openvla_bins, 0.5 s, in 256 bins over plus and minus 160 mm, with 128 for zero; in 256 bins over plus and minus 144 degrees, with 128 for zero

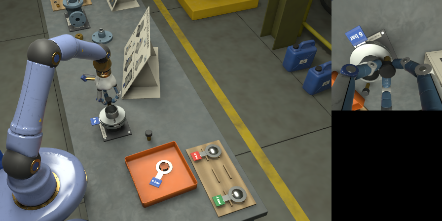R -252 -48 1526, 0 69 73, 58 -59 56, 25, tips 0 -19 147, 19 10 146, -19 10 146. Base. Camera 1222, 0 -68 -73

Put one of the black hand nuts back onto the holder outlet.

128 128 128 128 165 167 19 128 128 128 128 129 128 128 128 128 128 128 128
